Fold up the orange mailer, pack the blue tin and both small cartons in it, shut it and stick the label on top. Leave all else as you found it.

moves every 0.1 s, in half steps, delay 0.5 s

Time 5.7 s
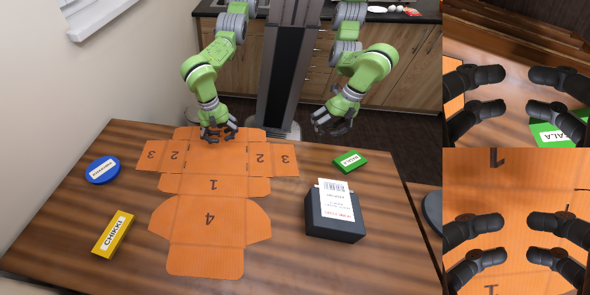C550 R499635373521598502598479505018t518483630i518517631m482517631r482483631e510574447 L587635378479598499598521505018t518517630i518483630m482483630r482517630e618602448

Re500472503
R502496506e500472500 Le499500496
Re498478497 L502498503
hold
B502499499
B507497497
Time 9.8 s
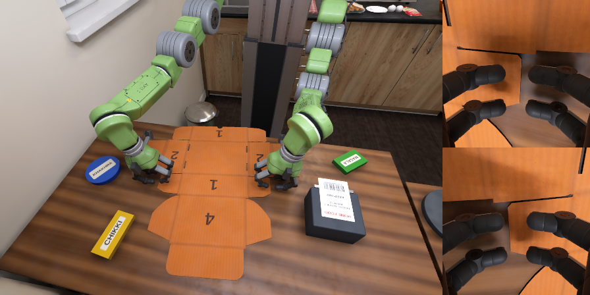C550 R448647341521598499597479492018t518483630i518517631m482517631r482483631e467573411 L536647334479598502598521493018t518517630i518483630m482483630r482517630e576607403

hold
hold
L501500502
L501502502
hold
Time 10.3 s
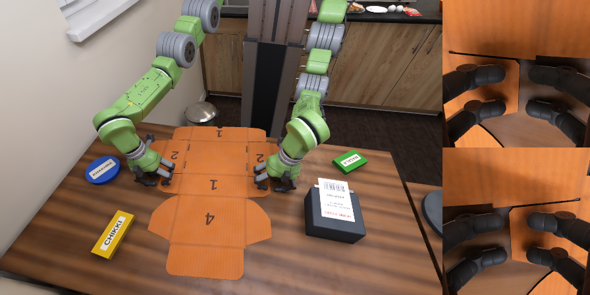C550 R449649340521598499598479492018t518483630i518517631m482517631r482483631e467573411 L536649334479598501598521493018t518517630i518483630m482483630r482517630e576608403

hold
R508500504 L495502503
R514502502 L490502502t500500501r500500501
R517502503 L485502503
R518500505500498500500 L485500503
R513486505 L488488504
R512472504 L491474504
R514460502t500503499r500503499 L488462504
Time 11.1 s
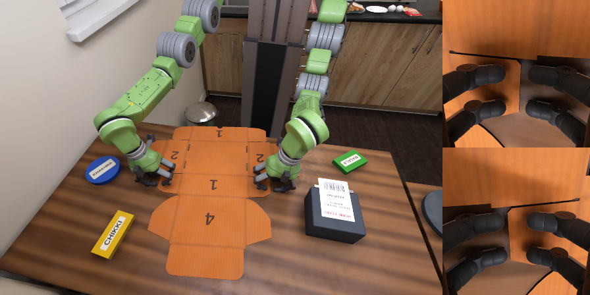C550 R450649340520598499598479492018t518483630i518517631m482517631r482483631e468574411 L535649334479598501598521493018t518517630i518483630m482483630r482517630e575608403

R520458503t500504499 L486456505
R525458504t500505498r500504498 L479454505t500496498r500496498
R534460503r500505498 L470456506t500495497r500495497
R543464502t500505498r500505498 L462462505
R547472501500500497500t500505499 L456468507t500497499i500501500m500501500
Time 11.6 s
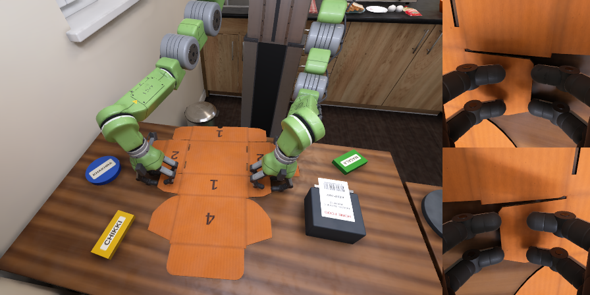C550 R452645340520598499598480493021t518480632i518517631m482517631r482480632e470576412 L533645334480598501598520493021t518520632i518483630m482483630r482520632e574606402

R552480500 L450476506501500502500t500498500i500504498m500504498r500496499
R556486500501500494500 L446484506501500504500t500497499i500506497m500506497r500495498
R556496500500500493500t500500501 L446494506501500504500i500506498m500506498r500495499
R556504500500500493500t500499502r500499502 L446504506500500507500t500499501i500502499m500502499r500498500
R552514500501500494500t500498502r500498502 L450514506t500501502i500499501m500499501
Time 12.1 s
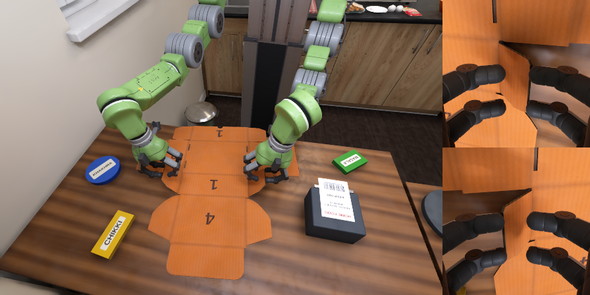C550 R459634340520598498598480493016t518485629i518517631m482517631r482484629e474576413 L526634335479598501598521493018t518517629i518483630m482483630r482517629e570601399

R549524500501500494500t500497502r500497502 L455522505499500506500t500502502i500497501m500497501r500502502
R540534501500500493500t500496502r500496502 L465532505501500504500r500503502
R530538501t500496502 L472536505500500507500t500503502i500496502m500496502r500506503
R517538500 L483538504r500506503
R508538501r500499500 L495538503t500502501
